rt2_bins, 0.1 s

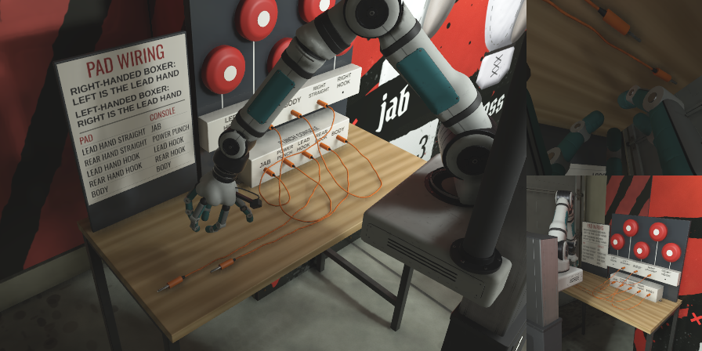R 538 322 126, 26 23 -94, 41 85 32, 104, tips 0 -119 127, 19 -7 146, 18 25 147, -18 25 147, -19 -6 147. Base. Camera -245 955 942, 56 -61 -56, -73 -68 1

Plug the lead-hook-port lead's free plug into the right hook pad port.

0 122 148 120 127 126 143 88 128 128 128 128 128 128 128 128 128 128 128 128 128 128 128 128 128 128
